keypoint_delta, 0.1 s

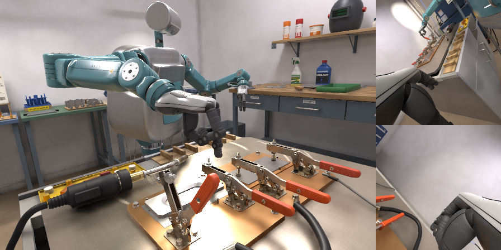R 41 151 393, 32 91 -28, 69 -42 -59, 0, tips 21 44 80, 18 48 125, 6 43 74. L 286 244 1279, -3 98 -17, 16 18 97, 96, tips 15 12 123, 21 -106 124, 4 -106 125. Base. Camera 1119, -1 24 97, 100 6 0

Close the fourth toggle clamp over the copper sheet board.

R456509475500500500500500500t500500500i500500500m500500500 L500500500500500500500500500
